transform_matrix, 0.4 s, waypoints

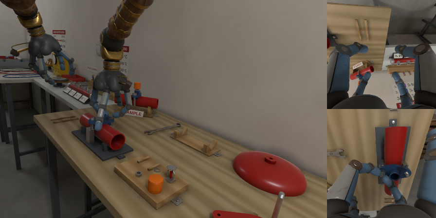R 572 45 974, 0 0 -100, -70 72 0, 13, tips 0 -16 162, 142 0 161, 0 16 162, -142 0 161. L 500 406 1087, 39 15 -91, -70 69 -19, 110, tips 0 65 179, 64 0 179, 0 -65 179, -65 0 178. Base. Camera 199 -593 1238, 69 67 -29, 71 -69 9
right matrix: -0.719 -0.695 -0.002 0.572 -0.695 0.719 -0.002 0.045 0.003 0.000 -1.000 0.974; gripper: 0.013; thumb: 0.000 -0.016 0.162; index: 0.142 0.000 0.161; middle: 0.000 0.016 0.162; ring: -0.142 0.000 0.161
left matrix: -0.595 -0.701 0.393 0.500 -0.711 0.687 0.149 0.406 -0.374 -0.191 -0.908 1.087; gripper: 0.110; thumb: 0.000 0.065 0.179; index: 0.064 0.000 0.179; middle: 0.000 -0.065 0.179; ring: -0.065 0.000 0.178
base: 0.000 0.000 0.000

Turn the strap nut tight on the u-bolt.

right matrix: -1.000 0.002 0.001 0.572 0.002 1.000 -0.003 0.043 -0.001 -0.003 -1.000 0.974; gripper: 0.000; thumb: 0.000 -0.012 0.160; index: 0.130 0.000 0.170; middle: -0.001 0.010 0.158; ring: -0.132 0.000 0.168
left matrix: -0.595 -0.701 0.393 0.499 -0.711 0.687 0.150 0.406 -0.375 -0.190 -0.907 1.087; thumb: 0.000 0.064 0.179; index: 0.065 0.000 0.179; ring: -0.065 0.000 0.179
